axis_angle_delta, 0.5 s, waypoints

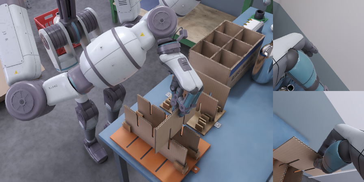R 634 -60 990, 7 -34 -94, 99 -7 10, 0, tips 21 50 153, 24 69 154, 9 56 78. L 627 442 1160, 89 -21 -40, -26 -96 -9, 119, tips 21 13 152, 30 -130 154, 6 -130 154. Camera 930 -455 1603, -52 43 -74, 67 74 -5

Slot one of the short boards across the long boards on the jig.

right position: 0.0 0.0 -6.3; rotation: 0.52 -0.59 0.62 0.1; thumb: 0.2 1.2 -0.4; index: 0.2 -1.1 -0.4; middle: 0.0 0.0 0.0
left position: 0.0 0.0 0.0; thumb: 0.0 0.0 0.0
